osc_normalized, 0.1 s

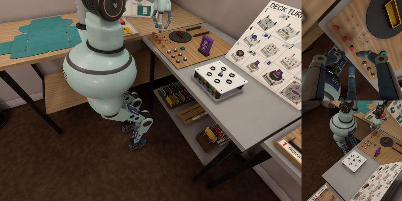R 286 111 908, 0 0 -100, 40 -91 0, 39, tips 0 -28 146, 24 14 146, -24 14 146. Base. Camera -155 -623 1278, 30 57 -77, 89 -45 2

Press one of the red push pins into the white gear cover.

[0.000, 0.000, -0.069, 0.002, 0.000, 0.055, 0.44, 0.000, 0.000, 0.000, 0.000, 0.000, 0.000, 0.000, 0.000, 0.000, 0.000, 0.000, 0.000]
